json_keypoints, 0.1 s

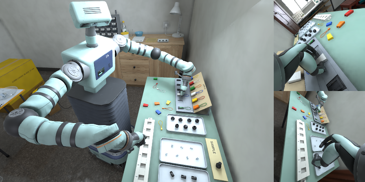R 502 -361 162, 1 0 -100, 50 87 1, 15, tips 14 20 91, 14 59 91, 5 36 62. L 577 202 16, -15 -4 -99, -23 97 -1, 9, tips 15 -24 90, 15 -52 92, 5 -38 53. Base. Camera 659 -618 688, -37 69 -62, 90 42 -6
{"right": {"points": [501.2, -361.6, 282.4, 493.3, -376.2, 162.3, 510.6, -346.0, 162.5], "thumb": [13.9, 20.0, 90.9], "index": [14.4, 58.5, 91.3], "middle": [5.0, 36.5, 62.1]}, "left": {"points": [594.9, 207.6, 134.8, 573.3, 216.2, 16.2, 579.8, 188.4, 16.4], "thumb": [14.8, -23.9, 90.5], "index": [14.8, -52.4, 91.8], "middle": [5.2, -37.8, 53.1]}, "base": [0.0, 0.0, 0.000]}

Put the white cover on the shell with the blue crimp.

{"right": {"points": [501.9, -361.3, 282.3, 493.8, -376.1, 162.2, 511.3, -345.7, 162.4], "thumb": [13.9, 19.4, 90.9], "middle": [5.0, 36.5, 62.2]}, "left": {"points": [594.9, 207.6, 132.5, 574.0, 212.2, 14.0, 578.6, 192.8, 14.1], "thumb": [15.2, -31.6, 87.2], "index": [16.3, -43.8, 88.0], "middle": [5.2, -37.8, 53.0]}, "base": [0.1, 0.2, 0.000]}
